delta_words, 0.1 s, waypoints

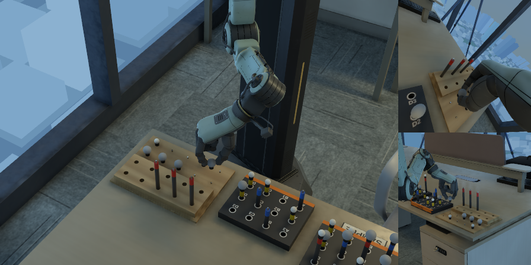R 37 1098 1064, -7 100 0, -99 -7 -9, 7, tips 19 37 148, 21 74 150, 9 52 82, -13 48 73. Camera 1204, 0 68 73, 100 0 0

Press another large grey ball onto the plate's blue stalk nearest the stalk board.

R right 35 up 20 near 26 ccw 6 close 7t501508498i501492498m500500497r500501498
